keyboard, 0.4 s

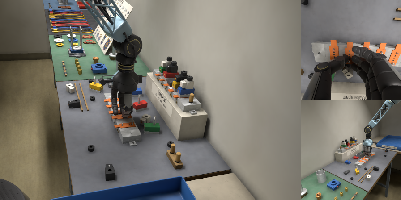R -51 618 1044, 0 100 -1, -33 1 94, 7, tips 0 -18 176, 30 12 178, 0 12 178, -30 11 178. Camera 681, 4 47 88, 100 -9 0

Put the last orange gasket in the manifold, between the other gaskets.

> f7 x7
